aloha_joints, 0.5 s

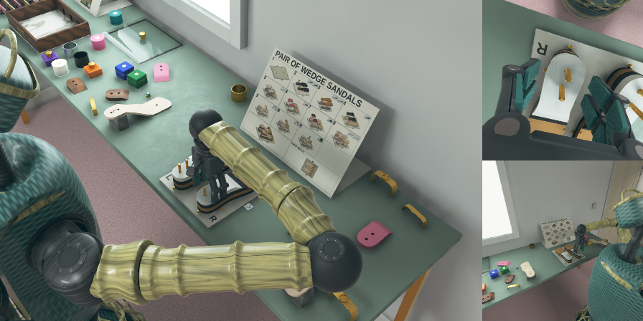R joints 105 52 87 135 -77 -89 87, 502 -137 83, 0 1 -100, 8 100 1, 71. Torso joints 475. Base. Camera -117 -883 1138, 50 51 -70, 71 -70 0
[1.834, 0.913, 1.513, 2.364, -1.352, -1.554, 1.525, 0.63, 0.475, 0.000, 0.000, 0.000]

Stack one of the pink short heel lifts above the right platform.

[1.869, 1.059, 1.544, 2.243, -1.308, -1.653, 1.276, 0.63, 0.475, 0.000, 0.000, 0.000]
